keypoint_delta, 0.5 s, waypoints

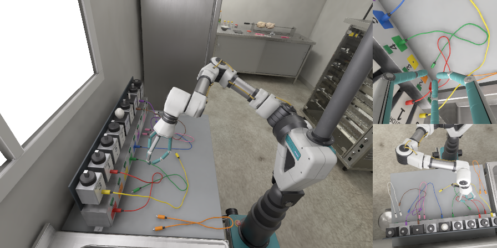R -90 620 525, -31 92 -22, 56 -1 -83, 19, tips 0 -27 199, 9 5 200, -9 5 199. Base. Camera 781, 6 61 79, 100 -9 0

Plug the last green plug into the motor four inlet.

R514514519499501500507501495t500500500i500500500m500500500 B500500500
